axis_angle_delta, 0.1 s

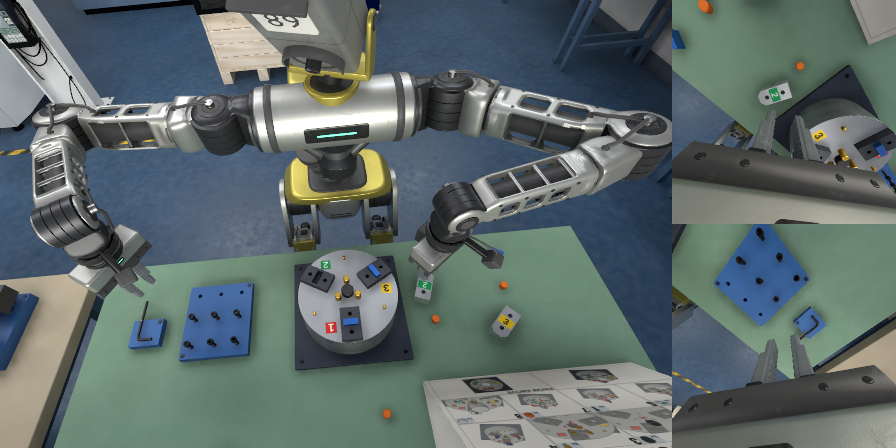R 289 -401 182, 0 0 -100, 86 -52 0, 20. L 297 159 138, -4 -3 -100, 58 -81 0, 24. Base. Camera 610 -21 757, -59 0 -81, 9 99 -6

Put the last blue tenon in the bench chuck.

right position: 0.0 0.0 -0.1; rotation: -0.93 0.35 -0.08 0.1
left position: -0.3 5.1 -0.9; rotation: -0.19 0.23 0.95 3.7
base: 0.0 0.0 0.0
